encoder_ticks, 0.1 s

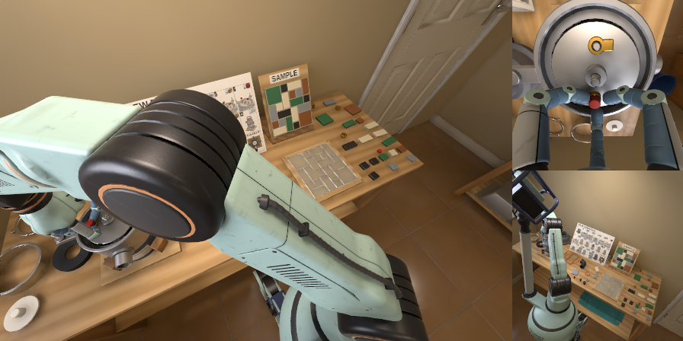R joints -54 35 68 -9 70 -93, 347 480 164, -1 1 -100, -86 50 1, 21, tips 0 -21 131, 15 8 132, -15 8 132. Torso joints 180. Base. Camera 42 180 637, 50 -23 -83, -42 -91 0
1435,2449,2827,1949,2845,986,21,0,-21,131,15,8,132,-15,8,132,180,0,0,2048

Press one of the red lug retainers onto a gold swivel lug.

1435,2450,2826,1950,2845,985,23,0,-23,133,16,8,132,-16,8,132,180,0,0,2048
